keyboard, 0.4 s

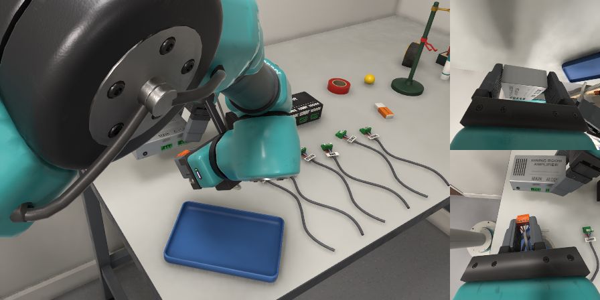R -36 444 544, -56 60 57, 68 -5 73, 19. L -63 473 698, -30 94 -18, 52 0 -85, 75. Camera 574, 3 61 79, 100 -5 0

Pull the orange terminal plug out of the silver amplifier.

R> d24 f8 s30 k6 q11 l10 x18 L> d11 f46 w8 e4 x10
